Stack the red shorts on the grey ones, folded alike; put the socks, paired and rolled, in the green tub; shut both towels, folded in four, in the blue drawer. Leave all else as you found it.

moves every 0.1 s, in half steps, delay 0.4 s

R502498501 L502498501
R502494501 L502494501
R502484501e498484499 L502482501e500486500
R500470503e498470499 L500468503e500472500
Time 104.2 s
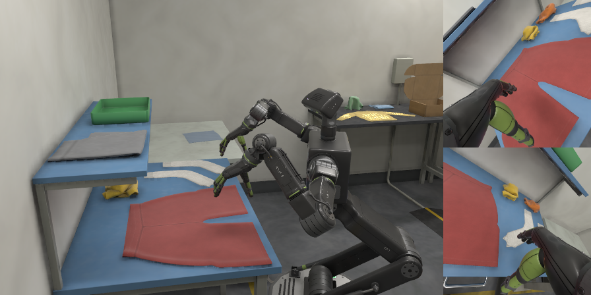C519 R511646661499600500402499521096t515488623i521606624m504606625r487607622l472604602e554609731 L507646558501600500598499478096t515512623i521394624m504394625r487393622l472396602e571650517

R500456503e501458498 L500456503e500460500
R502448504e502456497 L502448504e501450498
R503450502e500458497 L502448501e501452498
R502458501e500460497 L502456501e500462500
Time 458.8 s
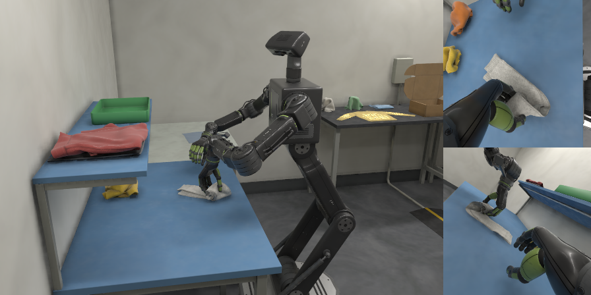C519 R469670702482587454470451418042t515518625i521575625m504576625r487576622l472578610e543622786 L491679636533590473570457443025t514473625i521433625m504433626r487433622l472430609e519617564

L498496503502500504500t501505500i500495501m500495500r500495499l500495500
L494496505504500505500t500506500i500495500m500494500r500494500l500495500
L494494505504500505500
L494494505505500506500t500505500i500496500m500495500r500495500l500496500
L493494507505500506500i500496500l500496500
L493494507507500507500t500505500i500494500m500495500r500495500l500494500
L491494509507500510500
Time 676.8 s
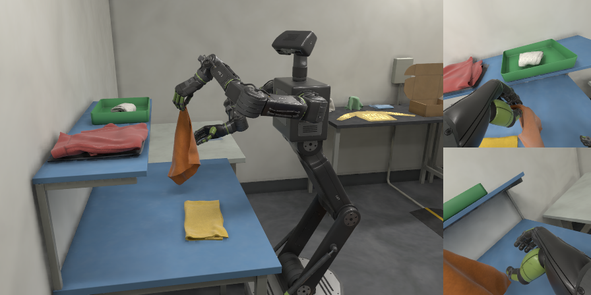C519 R469635687436538433428500569046t515516624i521577625m504577625r488579622l472580609e514613775 L456586646484592535593503536000t515457622i521442624m504443623r487445622l472444609e523568575

R494496488500482500500t500500501e518504516 L512498494502530501500
R495496486500480500500e517502514 L512498497500530503500
R495496486499480502500e516504512 L512500497499530502500
R494496488499480502500t500501499l500499500e515504511 L512500497500530500500
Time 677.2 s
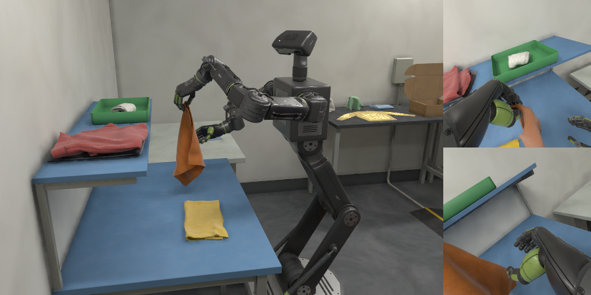C519 R467635683448537423418501557046t515516624i521577625m504577625r488578622l472580609e519614780 L459586645493593537599503511000t515457622i521442624m504443623r487445622l472444609e526571570

R494498488500482500500t500500499i500499500e511504508 L512498497500530500500
R492496487500482500500e508504506 L512498497500530500500
R492496487500480500500 L512498497502530501500
R495496486497480500500t500501500r500499500 L512498497502530501500
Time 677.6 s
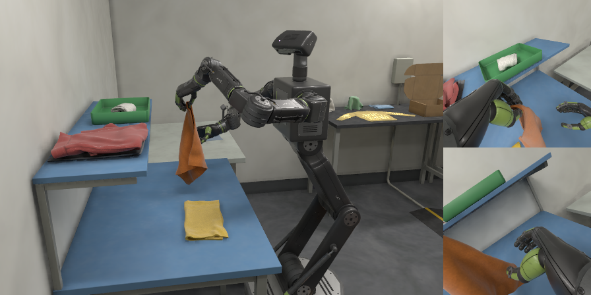C519 R466634680459536416410500544046t515516625i521577625m504577625r488578622l472580609e523615783 L462586644501593538599504488000t516457622i521442624m504443623r487445622l472444609e528574567

R494496488497482500500t500501500m500499500 L512498497502530501500
R492496487500482500500 L512500497500532500500
R493496485500480500500 L512500497500532500500
R493496485500480500500 L511498498502530501500
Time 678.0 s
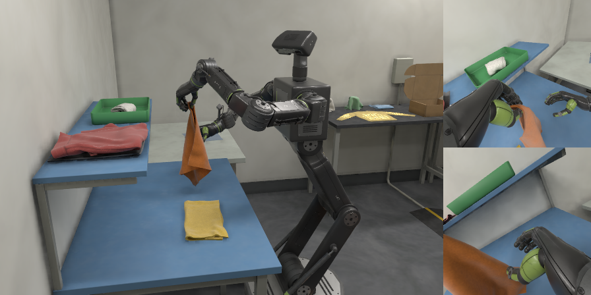C519 R464634677472536411405501530045t515516624i521577625m504577625r488578622l472579609e525615784 L464586644509592537594505466000t516457622i521442624m504443623r487445622l472444609e528577566

R492496487500482500500 L514500498502530501500
R495496486499482502500 L514498498502530501500
R495496486499480502500 L514498498500530500500
R493496485500480500500l500499500 L512498497500530500500
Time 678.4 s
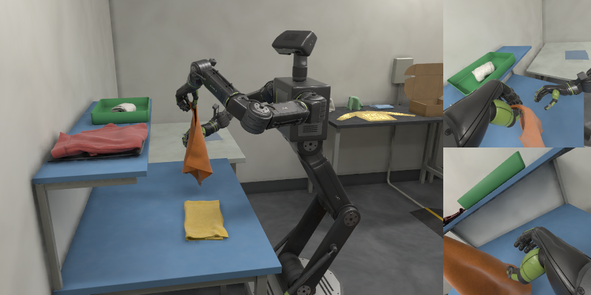C519 R463634674486536408401501516044t515517624i521577625m504577625r488577622l472579609e523612785 L467587643517592535583505445000t516457622i521442624m504443623r487445622l472444609e527580567

R491496486500482500500t500505500i500498500m500499500 L511498498500530500500
R492496487500482500500t500500501i500501500m500500501 L513500499500530500500
R493496485500482500500i500500501m500499500 L514500498502532501500
R494496484500482500500t500498500r500499500 L514498498502532501500
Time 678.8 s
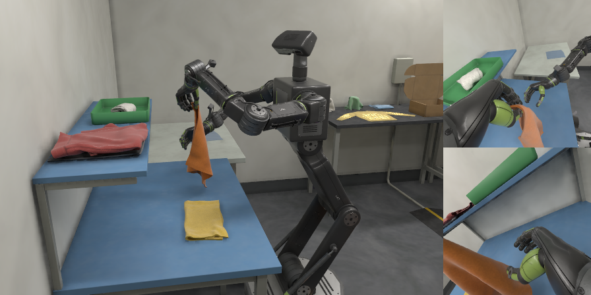C519 R462634671499535406400500501044t515517624i521577625m504577625r488577622l472579609e521609784 L469587643524592530568506427000t516457622i521442624m504443623r487445622l472444609e525582569

R493496485500480500500i500499500 L514498498500530500500
R493496485500480500500 L514498498500530500500
R493496485498482499500 L513498499502530501500
R493496485500482500500 L514498498500530503500
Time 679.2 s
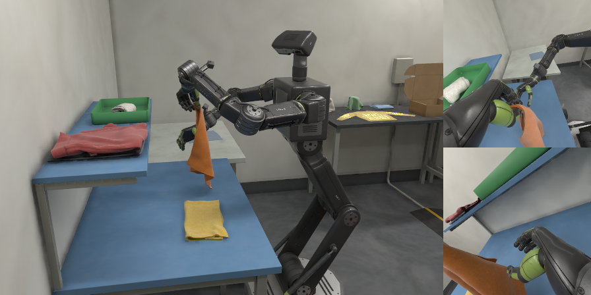C519 R460633667512535407401500487043t515518625i521577626m504576626r488577622l472579609e515603781 L471587642530592525549507413000t516457622i521442624m504443623r487445622l472444609e522583573

R493496485499480502500 L514498498499530502500
R494496484499480502500t500501500l500499500 L514498498500530500500
R494496484500482500500 L514500498500530500500e486486527
R493496485500484500500 L513500499500528500500
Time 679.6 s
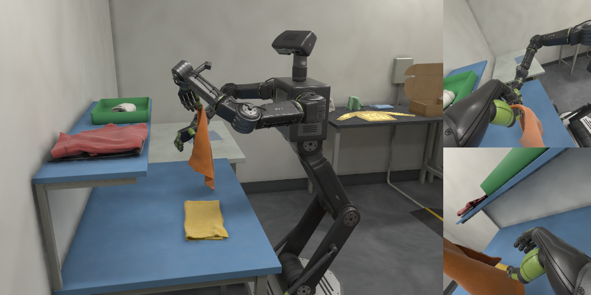C519 R458633664526534410404501472043t515518624i521576625m504576625r488576622l472579609e509596777 L474587642535592518528508404000t516457622i521442624m504443623r487445622l472444609e519582578

R497498490500490500500 L508498499500518500500
L506498499
hold
hold
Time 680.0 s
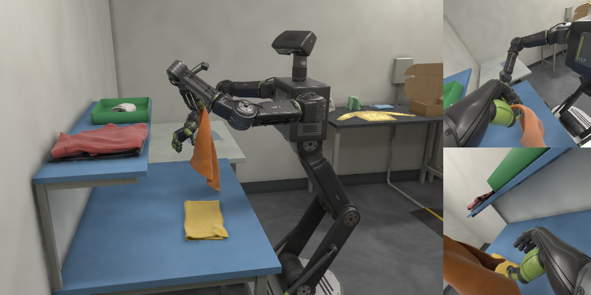C519 R457633661539534414409500459042t515518624i521576625m504576625r488576622l472578609e504590770 L476587641537592509505508400000t516457622i521442624m504443623r487445622l472444609e516581583

hold
L503498500
hold
R499496494500494500500e494504488 L506498499502508501500
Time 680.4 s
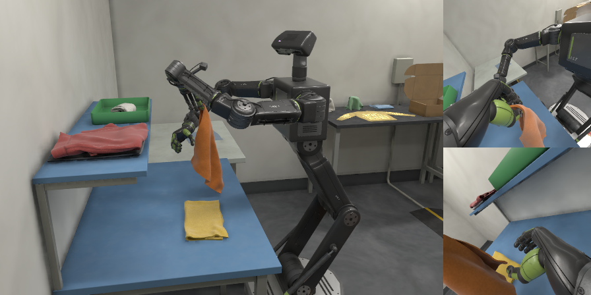C519 R457633660541534416410500456042t515518624i521576625m504576625r488576622l472578609e502589768 L477587641538592507500508400000t516457622i521442624m504443623r487445622l472444609e515580585

R497496488500486500500 L511498498502520501500e495484514
R497498488500486500500 L511498498500520500500e494480515
L507498500500510500500e499490509
L504498501
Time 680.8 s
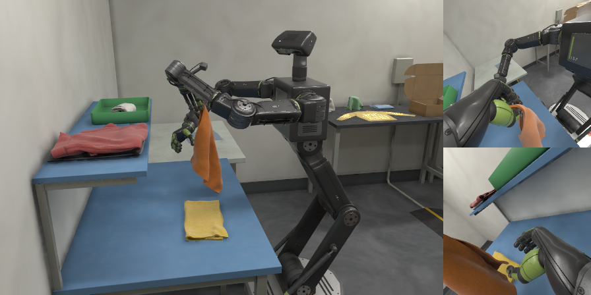C519 R457633660542534416410500456042t515518624i521576625m504575625r488576622l472578609e502589768 L477587641538592507500508400000t516457622i521442624m504443623r487445622l472444609e515580585

R504496501
hold
hold
hold
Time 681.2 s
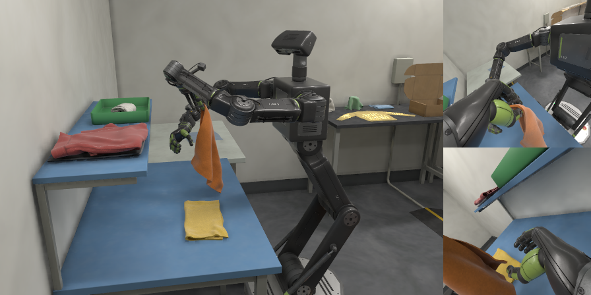C519 R456633659548534419414500449042t515519624i521576625m504575625r488576622l472578609e500589764 L478588641538592504489509401000t516457622i521442624m504443623r487445622l472444609e515577587

hold
hold
hold
hold
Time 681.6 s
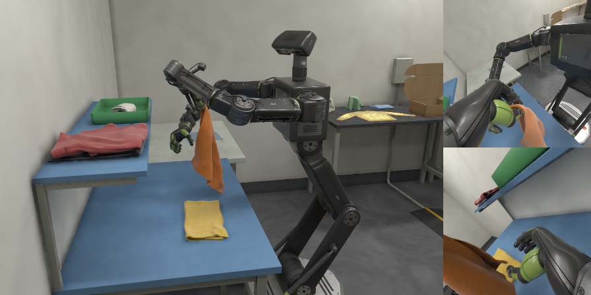C519 R456632659548534419414500449042t515519624i521576625m504575625r488576622l472578609e500589764 L478587641538592504489509401000t516457622i521442624m504443623r487445622l472444609e515577587

hold
hold
hold
hold
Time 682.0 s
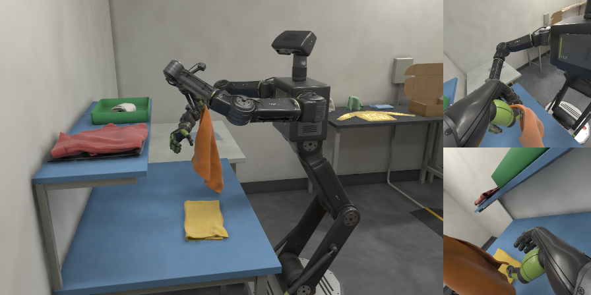C519 R456632659548534419414500449042t515519624i521576625m504575625r488576622l472578609e500589764 L478587641538592504489509401000t516457622i521442624m504443623r487445622l472444609e515577587

hold
hold
hold
hold
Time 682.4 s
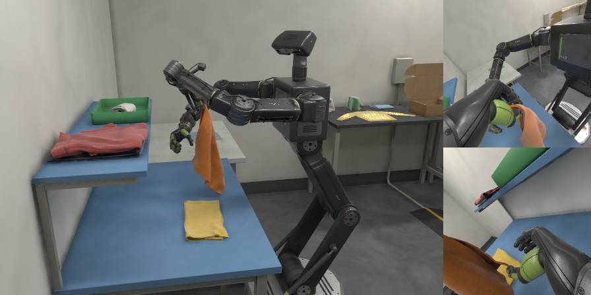C519 R456632659548534419414500449042t515519624i521576625m504576625r488576622l472578609e500589764 L478587641538592504489509401000t516457622i521442624m504443623r487445622l472444609e515577587

hold
hold
hold
hold
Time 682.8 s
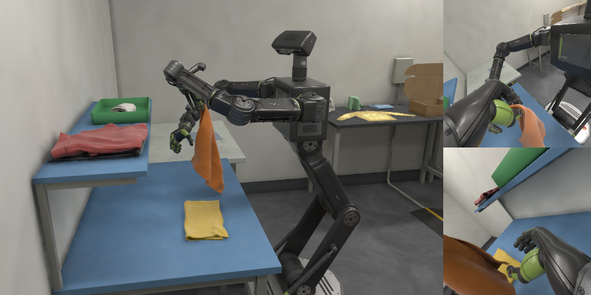C519 R456632659548534419414500449042t515519624i521576625m504575625r488576622l472578609e500589764 L478587641538592504489509401000t516457622i521442624m504443623r487445622l472444609e515577587

hold
hold
hold
hold
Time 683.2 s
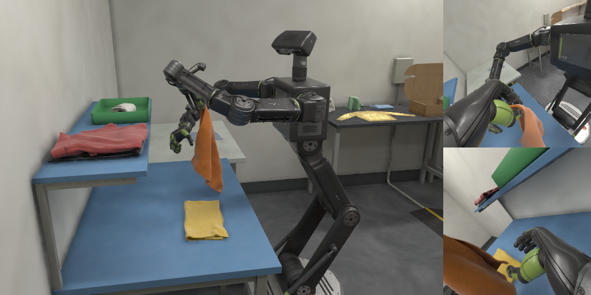C519 R456632659548534419414500449042t515519624i521576625m504575625r488576622l472578609e500589764 L478587640538592504489509401000t516457622i521442624m504443623r487445622l472444609e515577587

hold
hold
hold
hold
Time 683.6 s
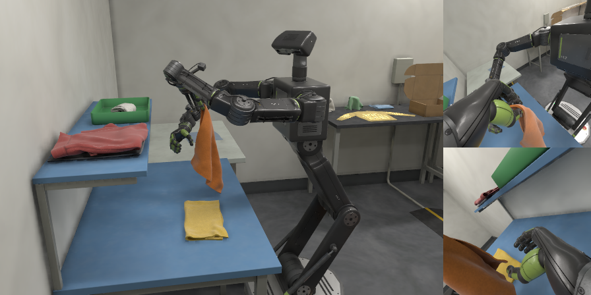C519 R456632659548534419414500449042t515519624i521576625m504576625r488576622l472578609e500589764 L478587640538592504489509401000t516457622i521442624m504443623r487445622l472444609e515577587

hold
hold
hold
hold
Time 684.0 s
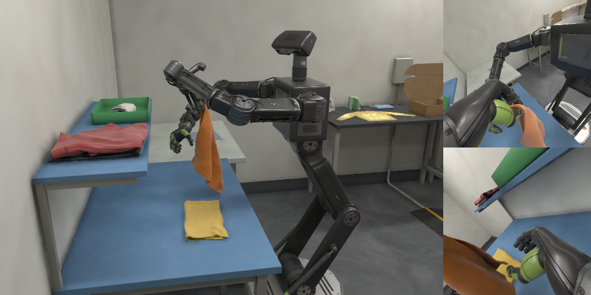C519 R456632659548534419414500449042t515519624i521576625m504575625r488576622l472578609e500589764 L478587640538592504489509401000t516457622i521442624m504443623r487445622l472444609e515577587

hold
hold
hold
hold
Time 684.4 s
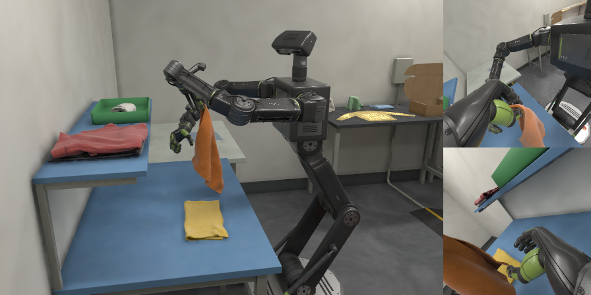C519 R456632659548534419414500449042t515519624i521576625m504576625r488576622l472578609e500589764 L478587641538592504489509401000t516457622i521442624m504443623r487445622l472444609e515577587

hold
hold
hold
hold
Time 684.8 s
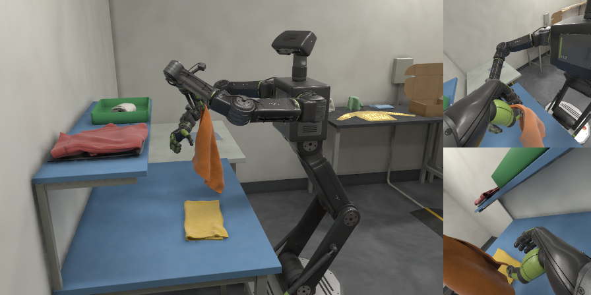C519 R456632659548534419414500449042t515519624i521576625m504576625r488576622l472578609e500589764 L478587641538592504489509401000t516457622i521442624m504443623r487445622l472444609e515577587

hold
hold
hold
hold
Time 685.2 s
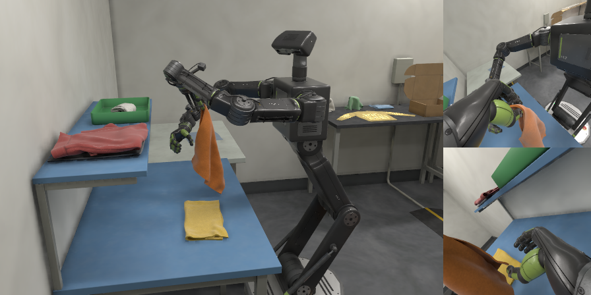C519 R456632659548534419414500449042t515519624i521576625m504576625r488576622l472578609e500589764 L478587641538592504489509401000t516457622i521442624m504443623r487445622l472444609e515577587

hold
hold
hold
hold
hold
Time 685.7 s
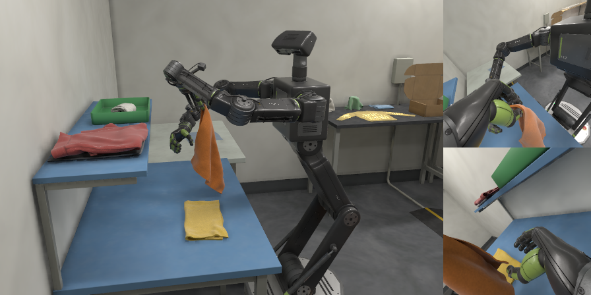C519 R456632659548534419414500449042t515519624i521576625m504575625r488576622l472578609e500589764 L478587641538592504489509401000t516457622i521442624m504443623r487445622l472444609e515577587

hold
hold
hold
hold
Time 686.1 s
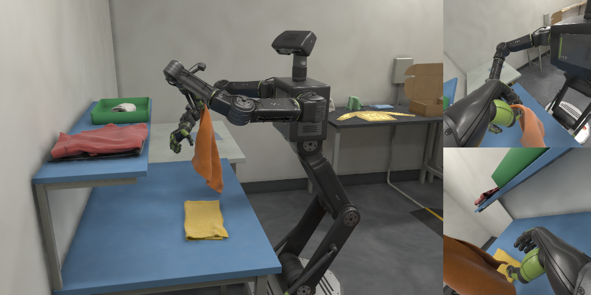C519 R456632659548534419414500449042t515519624i521576625m504576625r488576622l472578609e500589764 L478587641538592504489509401000t516457622i521442624m504443623r487445622l472444609e515577587

R505512489502500501500t500502500i500499500r500498500l500499500
R508526481503500502500t500507499i500497500m500498500r500497500l500498500
R512530477503500502500t500502500i500499500m500499500
R510526475503500502500t500505500i500497500m500498500r500498500l500497500
R510524475503500502500t500499500i500499500
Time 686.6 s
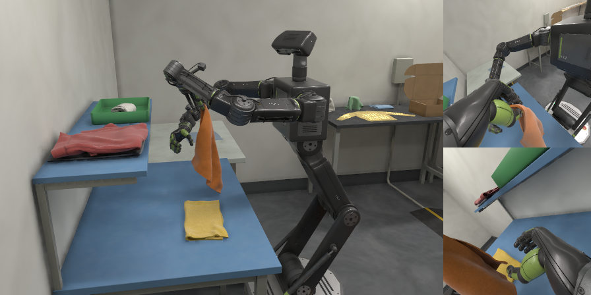C519 R456633659548534419414500449042t515519624i521576625m504575625r488576622l472578609e500589764 L478587641538592504489509401000t516457622i521442624m504443623r487445622l472444609e515577587

R512520474503502502500t500505500i500497500m500498500r500498500
R512514474503502502500t500501500i500499500m500499500
R513508472503500502500t500505500i500497500m500499500l501499500
R512506469t499500500i500499500
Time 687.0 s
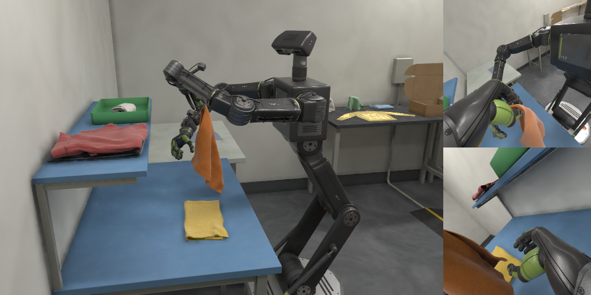C519 R458639653548537420414500449035t515523624i521573625m504574625r488573622l472575609e499593760 L478587640538592504489509401000t516457622i521442624m504443623r487445622l472444609e515577587

R512504467502500501500t500499500i500501500
R512504467503500502500t500497500i500500501m500498500l500499500
R512502467503500502500t500498500i500501500m500501500r500499500
R513500465i500499500m500498500
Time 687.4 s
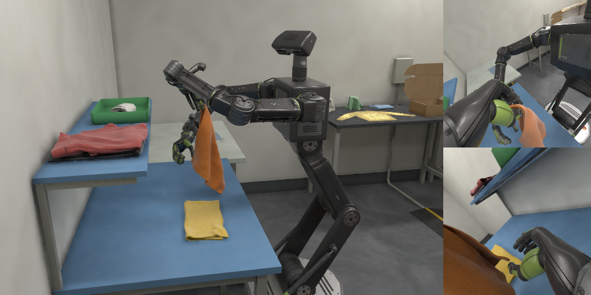C519 R459643648547539421414500449031t515525624i521571625m504573625r488571622l472574609e498595757 L478587641538592504489509401000t516457622i521442624m504443623r487445622l472444609e515577587

R513498465502500501500t500502500i500497499m500496500r500497500l500497500
R511500478t500503500i500496500m500499500r500494500l500494500
R506498495t500503500i500496500m500496500r500496500l500496500
R505498504i500499500m500499500r500496500l500496500
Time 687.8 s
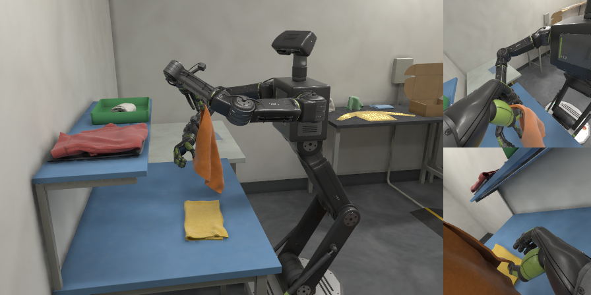C519 R462644640546541421414500449032t515524624i521571626m504572625r488571622l473573609e496596752 L478587640538592504489509401000t516457622i521442624m504443623r487445622l472444609e515577587

R505496504t500506498i500497499m500497499r500497500l500497500
R506498502t500499500i500499500m499500500r500496500l500496500
R506498502t500503500i500497500m500499500
R506498502t500500502m500496501
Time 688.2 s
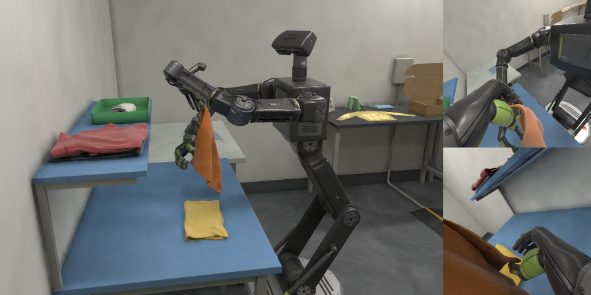C519 R463644636546542422414500449026t515527624i521567625m504569625r488566622l472568609e495597749 L478587640538592504489509401000t516457622i521442624m504443623r487445622l472444609e515577587

Rt500502501i500496500r500497500l500497500
R504498501t500504500i500496500m500495500
R506498502t500506500i500496501m500494500r500496500l500496500
Ri500496500m500494500
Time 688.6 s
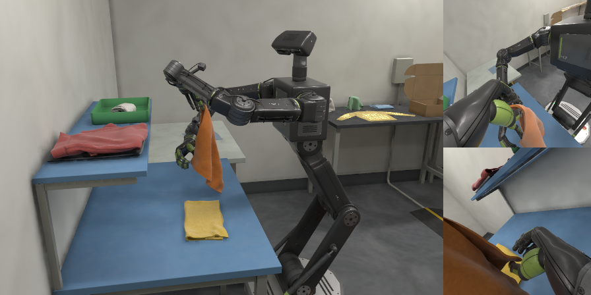C519 R464644637546542422414500449022t515529624i521565625m504567625r488562622l472564609e495597750 L478587640538592504489509401000t516457622i521442624m504443623r487445622l472444609e515577587

R504498501t500502500i500498500m500498500r500497500l500497500
R504498501t500505499i500496499m500498499r500495500l500495500
Rt501510497i500494499m500497499r500495500l500495500
Rt501513496i500493498m500496499
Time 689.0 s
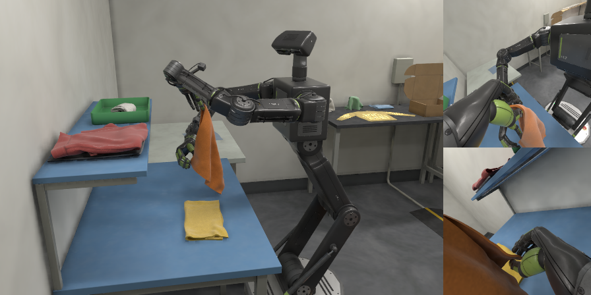C519 R465644637546542422414500449012t515533625i521561626m504560626r488559622l472561609e495597750 L478587640538592504489509401000t516457622i521442624m504443623r487445622l472444609e515577587

Ri500494498m500497499
Rm500498499r500499500l500499500
Rt500506498i499495499r500499500l500499500
Rt500504499i499496499m500499500
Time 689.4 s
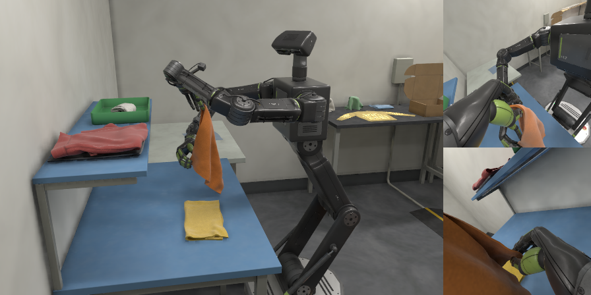C519 R465644637546542422414500449003t515538624i521556625m504558625r488554622l472556610e495597750 L478587640538592504489509401000t516457622i521442624m504443623r487445622l472444609e515577587

Rt500503499i499497499
Rt500502499i500497499r500499500l500499500
Rt500501500i500498499
Rm500500501
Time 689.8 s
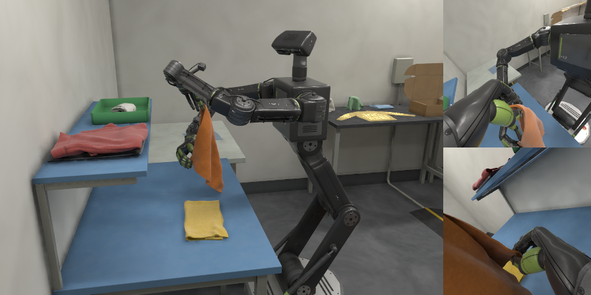C519 R465644637546542422414500449000t515541623i521556625m504555624r488552622l472554609e495597750 L478587640538592504489509401000t516457622i521442624m504443623r487445622l472444609e515577587

Rt500500501
Ri500499500m500501500
Rr500499500l500499500
Ri500498500m500499500
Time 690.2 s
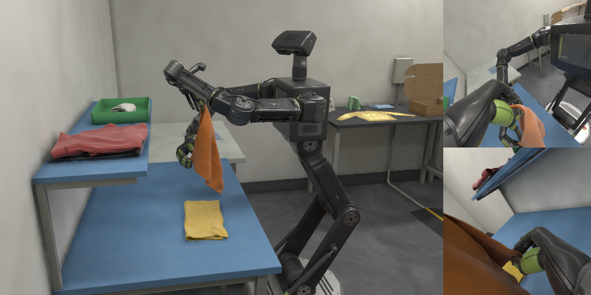C519 R465644637546542422414500449000t515540623i521556625m504555624r488551622l472553609e495597750 L478587640538592504489509401000t516457622i521442624m504443623r487445622l472444609e515577587

Rm500499500
Rr500499500
Rm500499500l501499500
Rr500499500
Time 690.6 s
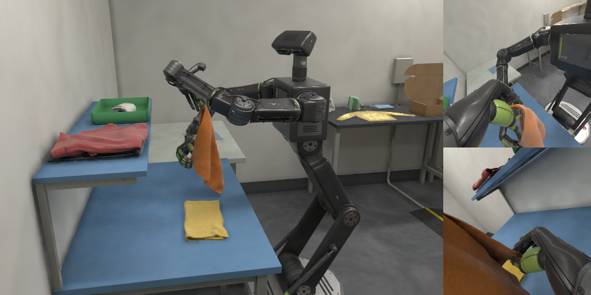C519 R465644637546542422414500449001t515539624i521556625m504556625r488551622l472552609e495597750 L478587640538592504489509401000t516457622i521442624m504443623r487445622l472444609e515577587

hold
hold
hold
hold
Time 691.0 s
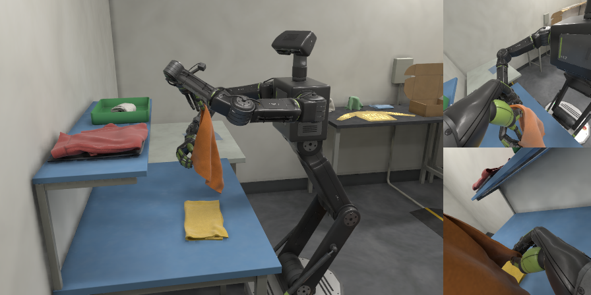C519 R465644637546542422414500449001t515539624i521555626m504555625r488550622l472552609e495597750 L478587640538592504489509401000t516457622i521442624m504443623r487445622l472444609e515577587

hold
hold
hold
hold
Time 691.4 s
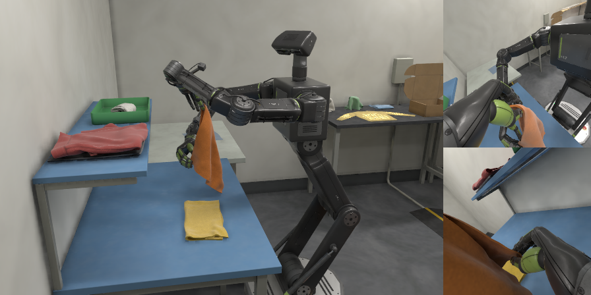C519 R465644637546542422414500449001t515539624i521555626m504554625r488549622l473551609e495597750 L478587640538592504489509401000t516457622i521442624m504443623r487445622l472444609e515577587

hold
hold
hold
hold
